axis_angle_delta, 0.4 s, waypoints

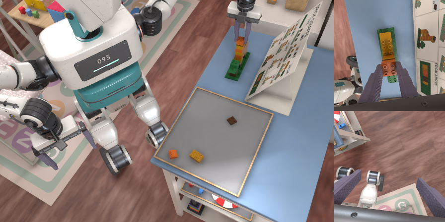R 369 -241 990, 0 0 -100, 0 -100 0, 128. L 211 579 928, 0 0 -100, 84 54 0, 30. Camera 932 -99 1829, -53 20 -82, 50 86 -11

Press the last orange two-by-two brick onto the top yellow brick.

right position: 0.0 0.0 0.0
left position: -0.1 0.0 -1.2; gripper: 2.0
